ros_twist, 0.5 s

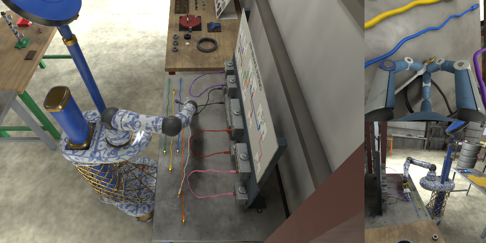R 444 322 10, -9 62 -78, 80 51 31, 11, tips 0 -15 131, 10 5 127, -10 10 131. Base. Camera 475 -745 1305, -4 59 -81, 100 3 -3

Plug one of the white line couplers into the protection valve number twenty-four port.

twist: {linear: {x: 0.002, y: 0.001, z: 0.032}, angular: {x: 0.48, y: 0.06, z: -0.02}}
gripper: {position: 0.000}
thumb: {thumb_x: 0.000, thumb_y: 0.007, thumb_z: -0.001}
index: {index_x: -0.004, index_y: -0.002, index_z: 0.001}
middle: {middle_x: 0.004, middle_y: -0.002, middle_z: -0.001}
cmd_vel: {linear: {x: 0.000, y: 0.000}, angular: {z: 0.000}}
